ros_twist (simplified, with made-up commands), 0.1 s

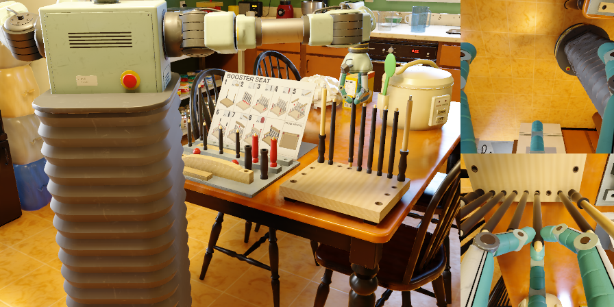R 297 -686 291, 0 0 -100, 90 43 0, 7, tips 0 -11 145, 11 7 145, -10 6 145. L 511 253 465, 0 0 -100, 0 -100 0, 142, tips 0 82 147, 71 -41 147, -71 -41 147. Base. Camera -1241 -329 712, 93 2 -36, 2 -100 -2

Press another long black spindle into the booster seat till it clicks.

right_twist: {linear: {x: 0.000, y: 0.000, z: 0.000}, angular: {x: 0.00, y: 0.00, z: 0.00}}
right_gripper: {position: 0.019}
right_thumb: {thumb_x: 0.000, thumb_y: 0.000, thumb_z: 0.000}
right_index: {index_x: 0.000, index_y: 0.000, index_z: 0.000}
right_middle: {middle_x: 0.000, middle_y: 0.000, middle_z: 0.000}
left_twist: {linear: {x: 0.000, y: 0.000, z: 0.000}, angular: {x: 0.00, y: 0.00, z: 0.00}}
left_gripper: {position: 0.142}
left_thumb: {thumb_x: 0.000, thumb_y: 0.000, thumb_z: 0.000}
left_index: {index_x: 0.000, index_y: 0.000, index_z: 0.000}
left_middle: {middle_x: 0.000, middle_y: 0.000, middle_z: 0.000}
cmd_vel: {linear: {x: 0.000, y: 0.000}, angular: {z: 0.00}}
